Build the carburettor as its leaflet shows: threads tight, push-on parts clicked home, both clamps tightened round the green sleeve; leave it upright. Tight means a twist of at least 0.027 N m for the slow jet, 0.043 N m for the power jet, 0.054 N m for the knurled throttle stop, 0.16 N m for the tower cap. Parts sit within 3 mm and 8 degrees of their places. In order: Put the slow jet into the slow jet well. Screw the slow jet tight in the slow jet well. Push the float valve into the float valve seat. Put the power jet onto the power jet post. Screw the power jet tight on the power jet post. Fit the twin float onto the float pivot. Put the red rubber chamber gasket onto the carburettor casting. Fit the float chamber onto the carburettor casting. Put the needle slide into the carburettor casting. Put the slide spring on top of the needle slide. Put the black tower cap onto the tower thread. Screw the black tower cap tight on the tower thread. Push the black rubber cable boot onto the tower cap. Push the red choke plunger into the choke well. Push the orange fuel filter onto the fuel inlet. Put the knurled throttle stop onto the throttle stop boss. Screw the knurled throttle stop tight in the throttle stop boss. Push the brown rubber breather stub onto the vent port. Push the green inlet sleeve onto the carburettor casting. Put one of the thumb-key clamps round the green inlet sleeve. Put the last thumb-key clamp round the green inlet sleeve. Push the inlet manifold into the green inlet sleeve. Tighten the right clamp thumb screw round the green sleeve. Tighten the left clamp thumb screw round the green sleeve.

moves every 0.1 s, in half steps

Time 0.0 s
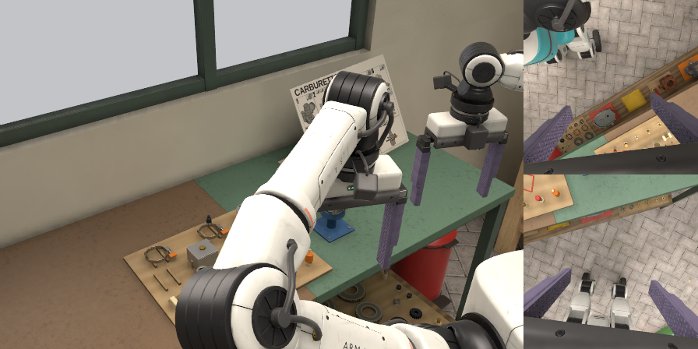C534 R590655462500600500598500522128e662600446 L529639394500600500403500478128e498590328

hold
B500500506
B500500521
L499500499 B500500538
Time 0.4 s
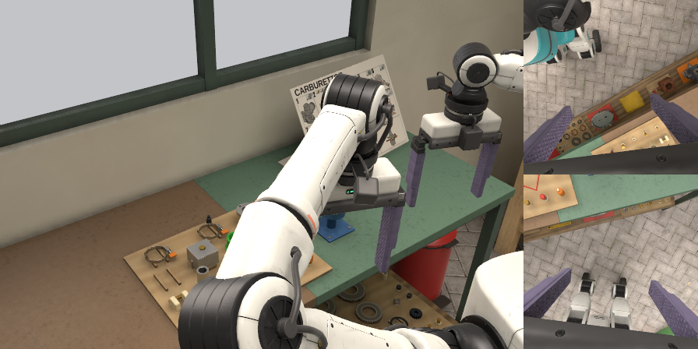C534 R587655461500600500597500524128e660600447 L528639392500600500403500475128e498590325

R496500499 B500500549
B500500551
B500500544
B500500528
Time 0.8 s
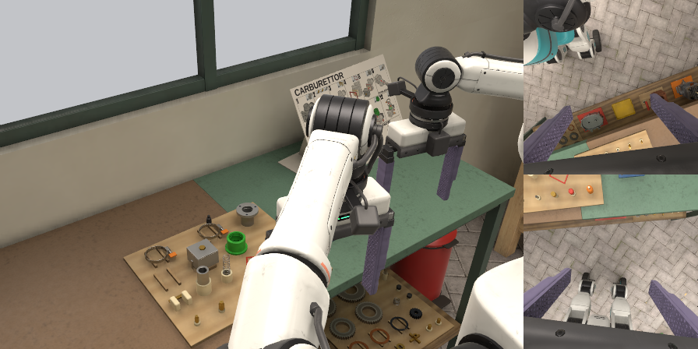C534 R570655456500600500592500539128e645600453 L523639378500600500408500460128e504590309

B502500509
R504500501 B511500499
R503500503 B525500498
B538500500
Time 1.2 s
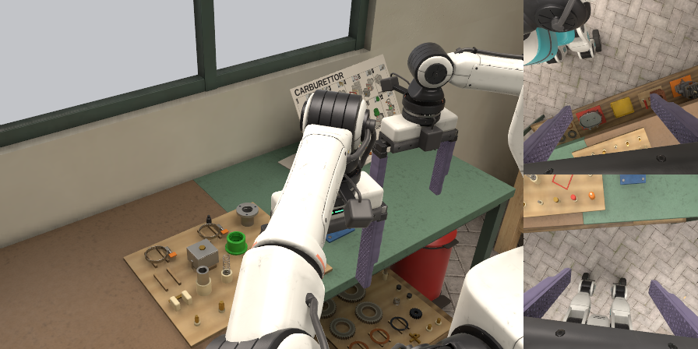C534 R567654462499600500592500540128e642600458 L520639384499600501408500460128e502590311

B549500500
B556500500
B559500500
B558500500
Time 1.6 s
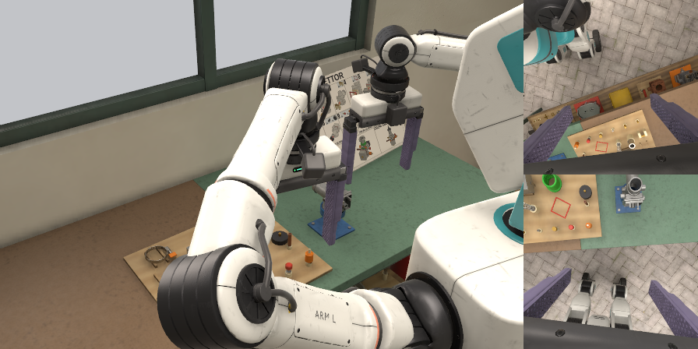C534 R558655482500600500592500540128e633600480 L511639404500600500408500460128e493590333

B554500500
B546500500
B534500500
B521500500
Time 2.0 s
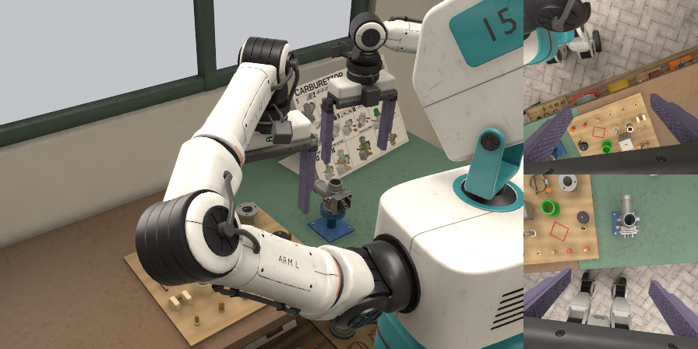C534 R550655502500600500592500540128e624600499 L502639424500600500408500460128e485590352

B508500502
B501500512
B501500528
R499500499 B504500538
